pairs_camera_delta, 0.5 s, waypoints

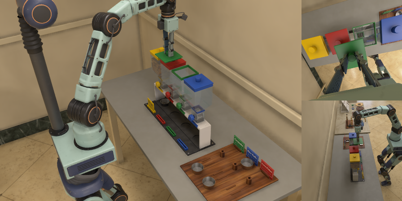R 89 -247 1646, 5 82 58, 47 49 -74, 27. Base. Camera 1945, -8 -82 -57

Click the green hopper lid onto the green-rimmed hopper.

position x=+78 y=+47 z=-20 rotation rx=-0.5 ry=+2.3 rz=+0.2 grip=-27 | base forward=+0 left=+0 turn_left=+0.0
